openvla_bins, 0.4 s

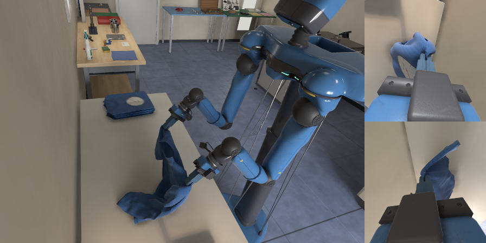R -83 25 1203, -68 70 22, 60 37 71, 2. L 27 243 933, -71 66 25, -65 -48 -59, 4. Base. Camera 1061, 10 -79 -60

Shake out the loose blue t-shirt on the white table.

111 111 119 115 135 144 2 120 116 113 130 114 131 8 128 128 128
